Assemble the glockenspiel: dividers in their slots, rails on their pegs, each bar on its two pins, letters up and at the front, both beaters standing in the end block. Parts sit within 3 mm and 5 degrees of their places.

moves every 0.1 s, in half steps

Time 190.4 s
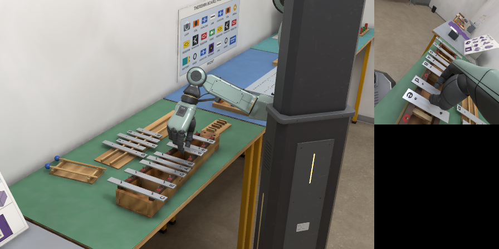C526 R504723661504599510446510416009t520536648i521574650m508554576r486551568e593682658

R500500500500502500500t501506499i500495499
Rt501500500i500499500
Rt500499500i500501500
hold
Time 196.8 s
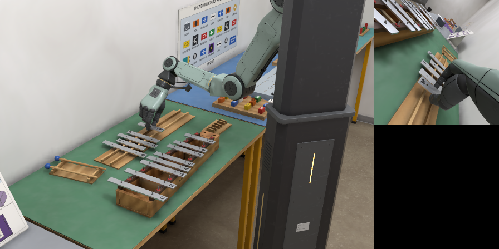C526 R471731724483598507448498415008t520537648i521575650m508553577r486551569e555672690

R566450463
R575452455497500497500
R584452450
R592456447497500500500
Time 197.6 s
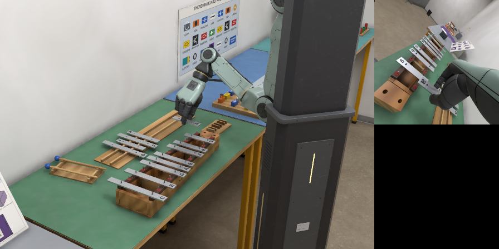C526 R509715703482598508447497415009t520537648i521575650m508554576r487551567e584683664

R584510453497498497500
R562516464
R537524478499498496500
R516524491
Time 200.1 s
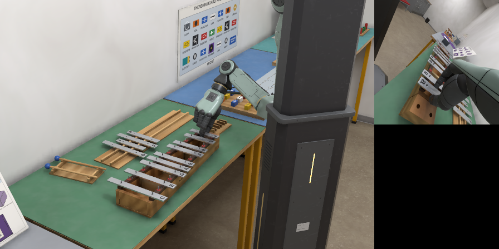C526 R524723695480598499448488415011t520534649i521575650m508554576r487551567e592682652

hold
Rt500497500i499505500
Ri499506500
Ri499506500
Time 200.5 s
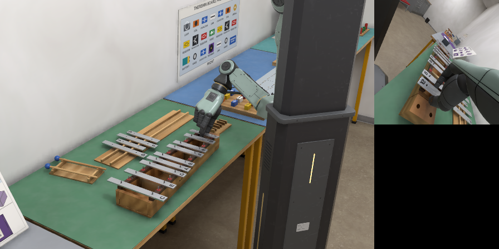C526 R524723695480598499448488415014t519532649i521576649m508554576r487551567e592682652

Rt500500499i499506501
Rt500501500i499506501
Ri499507501
R499496499
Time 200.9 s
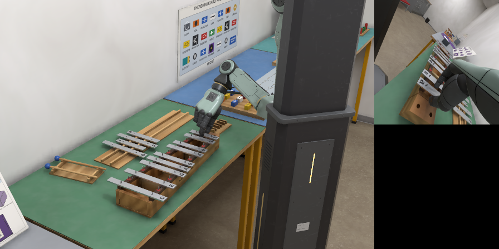C526 R524723695480598499448489415015t519532649i521578649m508554576r487551567e592682652

R499480499
R493466498
R472462498500500497500i500501501m500499503r500499502
R446468500500500494500i500497500m500499507r500499506
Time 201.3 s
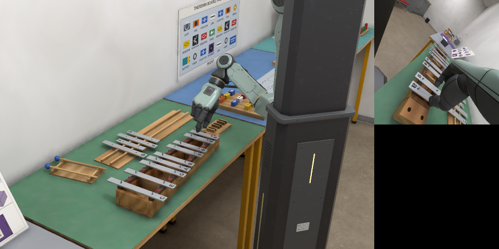C526 R520716694481598500448490415017t519532649i520584651m508553578r487550568e591682654

R416480499499498493500m500500507r500499508
R393490496499498493500m500500504r500499507
R380500494499500493500m500500503r500499506
R379508490499500493500i500499500m500500503r500499504
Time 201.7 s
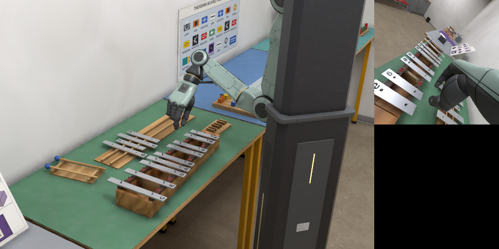C526 R496715693488599499448493415015t519532649i520581650m508552584r487549577e580682667

R380516489498502494500
R382524490499502496500m499500503r500500502
R384532493499502496500m499500503r500500501
R386534495497502497500
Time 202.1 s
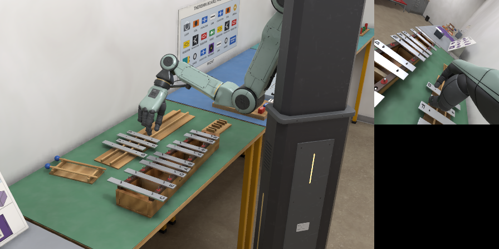C526 R471721690495600498447496415015t519532649i520581650m508552588r487548580e561678676

R395534497499500499500m500500502
R407532497501500499500
R417532496501502499500
R425532497499502499500
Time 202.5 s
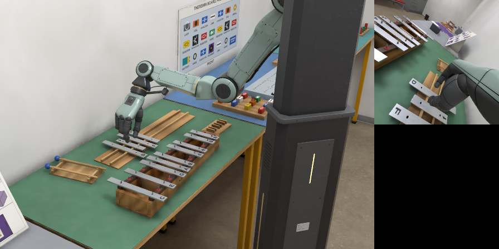C526 R450728689498600498447497415015t519532649i520581650m508552589r487548580e543670682

R446532500500500500500
R472528501501500501500
R489518502
hold
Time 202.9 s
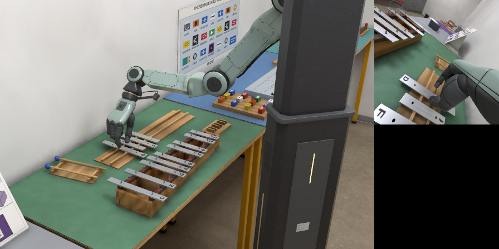C526 R444733689499600498447497415015t519532649i520581650m508552589r487548580e534665684

R501502501
hold
hold
R500500500
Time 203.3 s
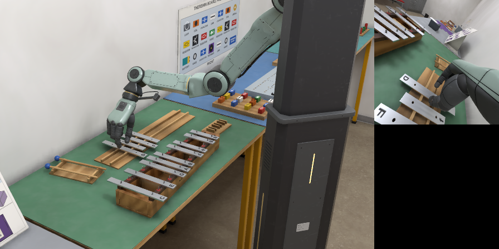C526 R444733689498600498447497415015t519532649i520581650m508552589r487548580e535665684

hold
hold
R501508501
R501516501
R500518500
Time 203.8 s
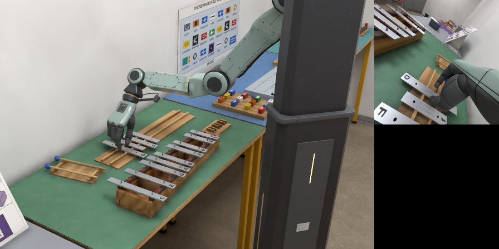C526 R445736689498600498447497415015t519532649i520581650m508552589r487548580e535665684

R500516500
R499514499
R496512496
R496510496
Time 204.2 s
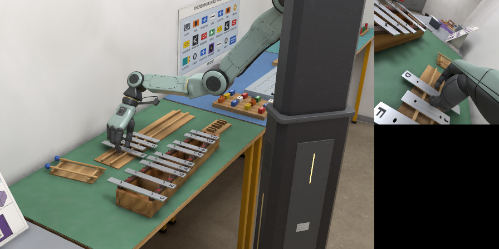C526 R444739688498600498447497415015t519532649i520581650m508552589r487548580e534664684

R499508496
hold
R500500500
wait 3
Rt500504500i501495500
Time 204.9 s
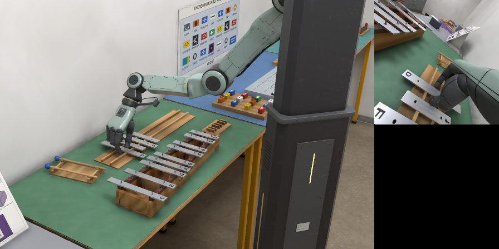C526 R444739688498600498447497415015t519532649i520580650m508552589r487548580e533664684

Rt500506500i501494500
Ri501494500
Rt500506500i500494500
Rt500504499i500495499
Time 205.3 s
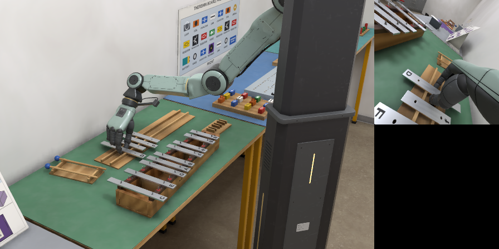C526 R444739688498600498447497415009t519536650i521576651m508552589r487548580e533664684

Rt501507497i501492497m500500497r500500497
Rt501511496i502489496m500500496r500500496
hold
Rm500500496r500500497
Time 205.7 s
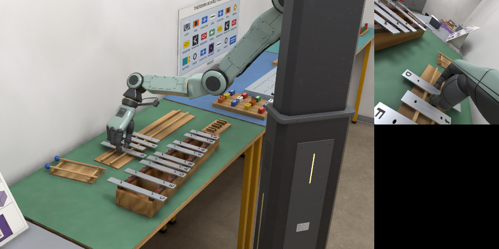C526 R444740688498600498447497415008t519536648i521574650m508552585r487548576e533664684

Rm500500496r500500497
Rr500500497
Rm500500496r500501497
Rm500500496r500501497
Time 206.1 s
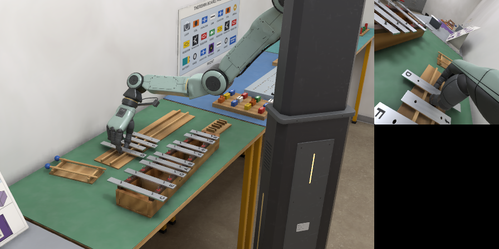C526 R444740688498600498447497415008t519537648i521574650m508553581r487549572e533664684

R500490500
R500472500m500500497r500501497
R503454492499500499500
R506438479m500501498r500501498
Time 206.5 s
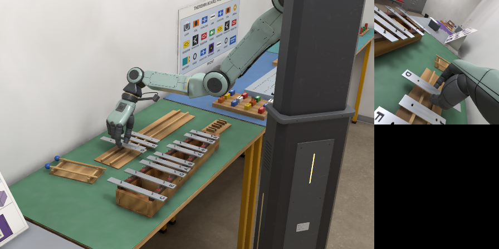C526 R444732687498600497447497415008t519537648i521575650m508553577r487550569e535665683

R511430455
R517430429499500499500m500501499r500501499
R525440408
R529456397500500500500
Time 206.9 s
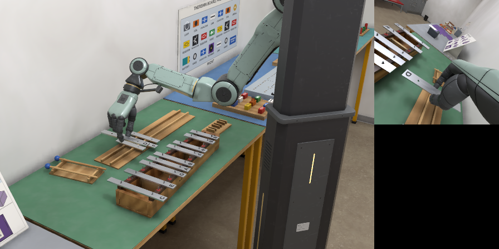C526 R449718670498600498447497415009t519537648i521575650m508554576r487551568e541670676

R532474391500500503500
R534486387500500503500
R535492389500500503500
R535494389
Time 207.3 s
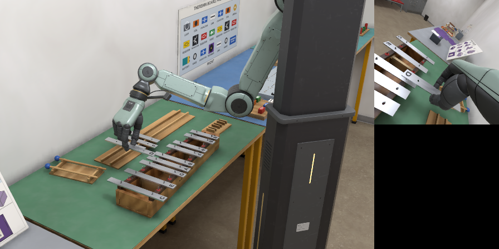C526 R456714646496600499447497416009t519537648i521575650m508554576r487551568e552676665

R535496389
R536498390
R538500392
R538502392499500499500
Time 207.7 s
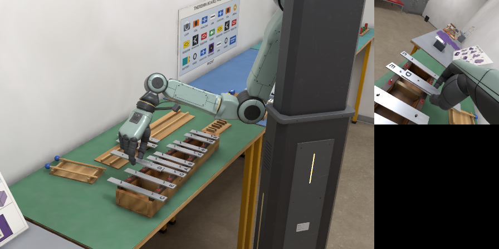C526 R465714621496600499447497416009t519537648i521575650m508554576r487551568e561679658

R534506400
R528514417497498497500
R519520443
R509524471
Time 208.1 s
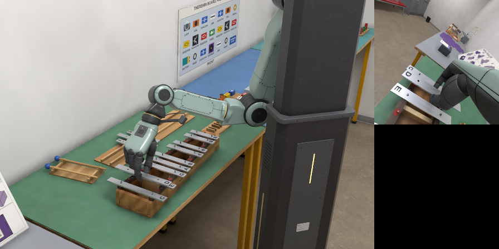C526 R470718605498600499447498415009t519537648i521575650m508554576r487551568e564680655

R505520490
R501508499
R500502500
hold
hold
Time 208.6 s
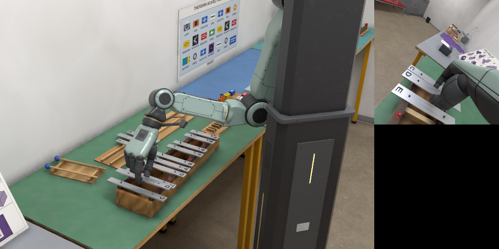C526 R470720604498600498447497415009t519537648i521575650m508554576r487551568e565680655

hold
R500502500501502499500
R500506500503502497500
R500508500504502496500
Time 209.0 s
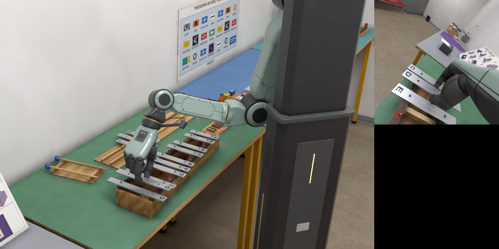C526 R471721604499600500446499416009t519537648i521575650m508554576r487551568e565680654

R499508499504500496500
R499506499504500499500
R500504500
hold
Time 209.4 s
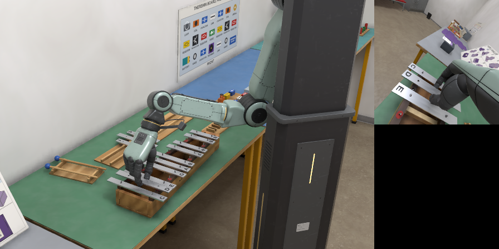C526 R470722604500600502446502416009t519537648i521575650m508554576r487551568e564680654

hold
R500500500
Rt502511497
hold
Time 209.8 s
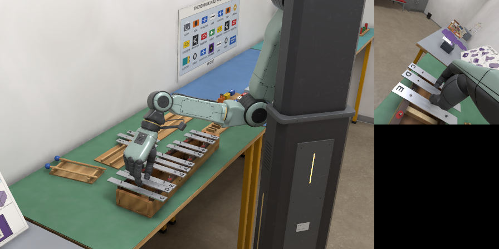C526 R470722604500600502446502416009t519537648i521575650m508554576r487551568e564680654

hold
Rt501505499i501495499
R500500500500502500500t499500500i500499500
Rt500499500i500501500
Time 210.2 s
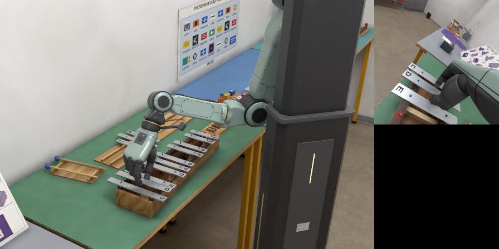C526 R470722604500600502445502416010t519536649i521575650m508554576r487551568e564680654

Rt500499500
Rt500499500i500501500
Rt500498500i500502500
Rt500496500i499504500
hold
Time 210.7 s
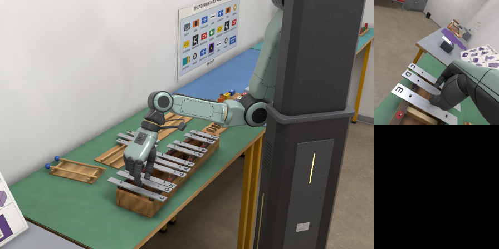C526 R470722604500600502445502416011t519535648i521576650m508554576r487551568e564680654

R500496500t500496500i499504500
R500482503t500495500i499504500
R499466508500506500500i499504500
R497464527500522500500t500499500i500501500m500499504r500499503
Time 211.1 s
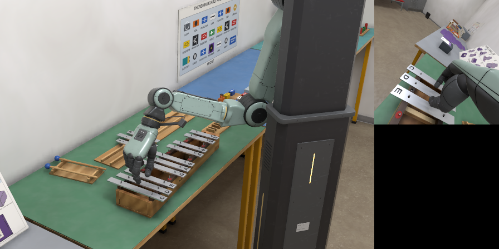C526 R470718605500600502444502417018t519531648i520580650m508554576r487551568e564680654

R497474551500538500500t500502500m500500507r500498507
R494484572499554499500i500499500m500500507r500497508
R494492583500566500500m500500504r500498508
R492496587501570501500m500500503
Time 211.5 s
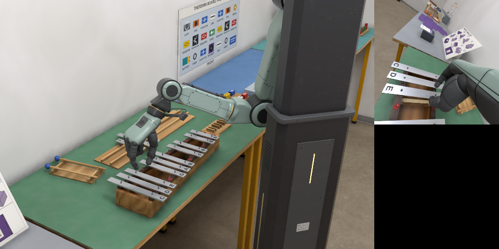C526 R469714620501600501416502445016t519532648i520581650m508553583r487548576e571681657

R493498589501570501500m500500503r500500503
R493500589500570500500
R493500589501570499500m500500503r500500501
R493500589503570500500m500500503
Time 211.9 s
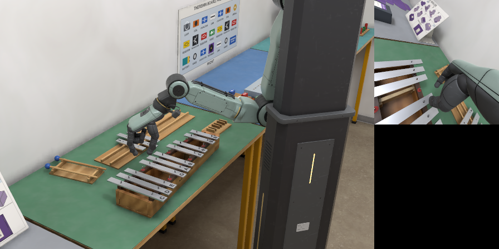C526 R467714639502600499400502496016t519532648i520581650m508553586r487548579e577682658

R493504589504570502500
R493506589503570500500m500500502
R495508588503570500500
R495510588503570500500
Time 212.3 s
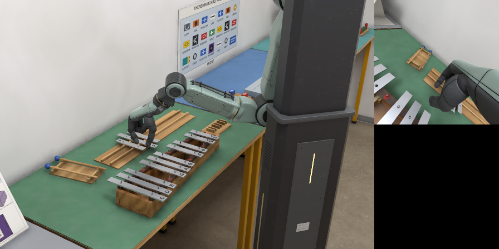C526 R466715659501600499413501548015t519532648i520580650m508553589r487548579e576682659

R495512588503570500500
R495516588504570499500
R495518585504570499500
R496518586503570500500
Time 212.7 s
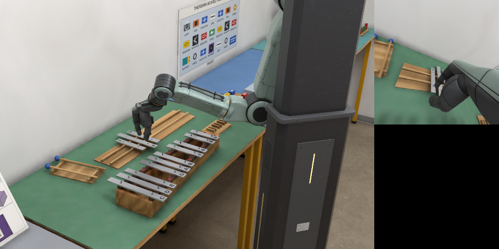C526 R464718679500600499450501587015t519532648i520580650m508553589r487548579e567681659

R496520586504570499500
R495522588504570499500
R495524588504570499500
R496528586504570499500
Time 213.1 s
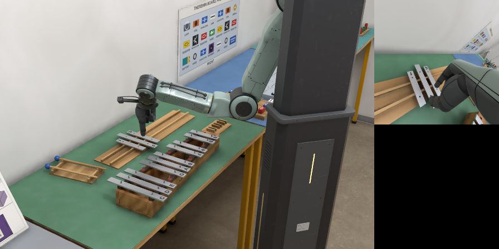C526 R463723698500600500502500600015t519532648i520580650m508553589r487548579e553677662

R496530583503570497500
R497532575501562499500
R496532562501550499500
R499528538501532499500
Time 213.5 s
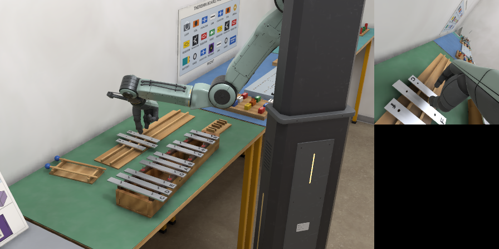C526 R462730715501600501547498588015t519532648i520580650m508553589r487548579e536668669

R500520518501516499500
R501512507
hold
hold
